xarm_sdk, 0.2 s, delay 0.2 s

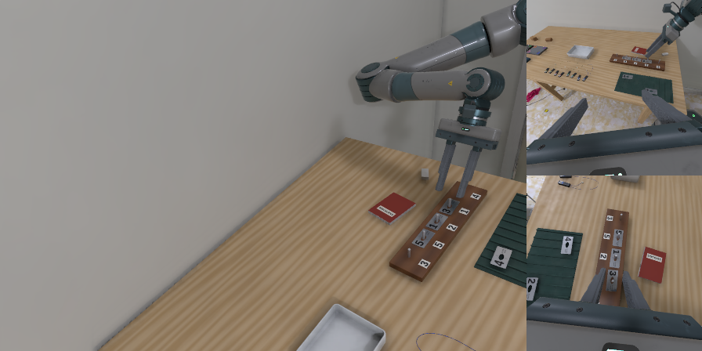R 501 -327 879, 47 -9 -88, -19 -98 0, 40. L 641 83 1036, 15 -74 -66, -97 -23 4, 128. Camera 1345 -186 1550, -62 -54 -57, -55 82 -18
right.set_servo_cartesian([501.1, -327.1, 879.1, 179.9, -28.5, -10.8])
right.set_gripper_position(268)
left.set_servo_cartesian([641.2, 82.8, 1035.7, 176.3, -48.6, -73.6])
left.set_gripper_position(850)

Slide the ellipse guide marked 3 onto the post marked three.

right.set_servo_cartesian([498.0, -325.8, 869.8, 180.0, -28.9, -10.8])
left.set_servo_cartesian([641.8, 82.6, 1035.3, 176.4, -48.6, -73.7])
